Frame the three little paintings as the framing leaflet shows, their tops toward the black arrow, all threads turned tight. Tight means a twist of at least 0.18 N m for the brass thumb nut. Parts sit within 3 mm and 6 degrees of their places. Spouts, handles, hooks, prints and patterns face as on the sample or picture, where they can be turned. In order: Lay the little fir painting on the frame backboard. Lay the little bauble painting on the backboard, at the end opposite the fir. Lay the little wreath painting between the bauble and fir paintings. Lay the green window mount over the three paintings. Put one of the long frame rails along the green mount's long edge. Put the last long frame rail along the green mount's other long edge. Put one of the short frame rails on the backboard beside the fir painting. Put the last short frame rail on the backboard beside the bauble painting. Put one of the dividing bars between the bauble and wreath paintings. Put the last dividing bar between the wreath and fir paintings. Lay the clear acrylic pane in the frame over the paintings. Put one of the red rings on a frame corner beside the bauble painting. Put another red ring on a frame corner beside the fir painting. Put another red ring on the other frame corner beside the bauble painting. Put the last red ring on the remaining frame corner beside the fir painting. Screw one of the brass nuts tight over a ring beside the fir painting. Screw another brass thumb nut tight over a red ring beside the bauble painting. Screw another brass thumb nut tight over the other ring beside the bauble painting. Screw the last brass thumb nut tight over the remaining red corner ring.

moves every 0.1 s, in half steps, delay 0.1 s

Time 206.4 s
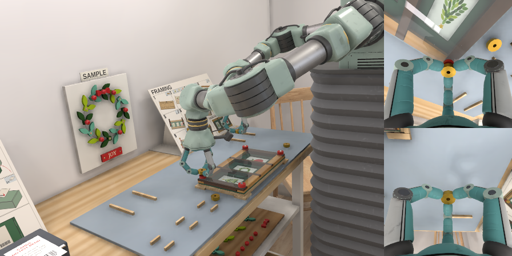C516 R539608580500600500451500587021t500481632i516509632m484509632e595521612 L498610493500600500551500414021t500520632i515492632m484491632e530537431

R503492412500400500500
R503494412500400500500
R503494412500400500500
R503494418500404500500
R502494427498414499500
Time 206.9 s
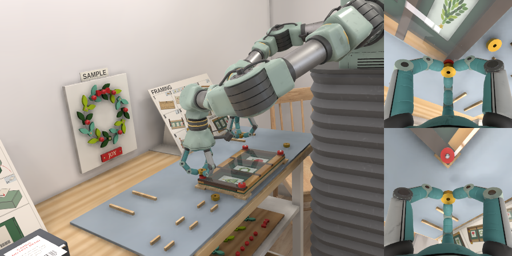C516 R539607562500600500406500535021t500481632i516509632m484509632e589519602 L498610493500600500551500414021t500520632i515492632m484491632e530537431

R502494441500432500500
R503496456500450500500
R502496475499470502500
hold
R503496497i495497498m504497497 Li495503497m502502499
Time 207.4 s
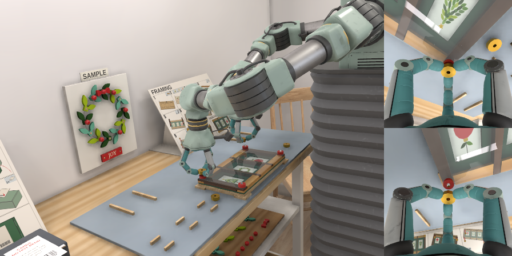C516 R539607551500600500401500489021t500481632i516509632m484509632e585517594 L498610493500600500551500414021t500520632i515492632m484491632e530537431

hold
hold
hold
R511502493
R518508485
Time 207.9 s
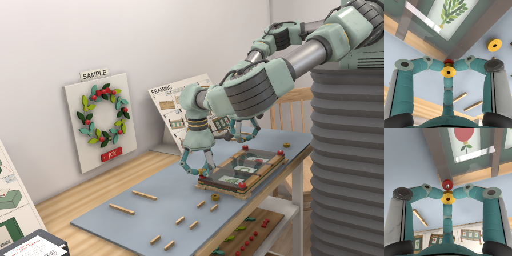C516 R539607550500600500401500487021t500481632i516508632m484508632e585517594 L498610493500600500551500414021t500520632i515492632m484491632e530537431

R518508485
R512506489
R506506496
R504508499
R504508501
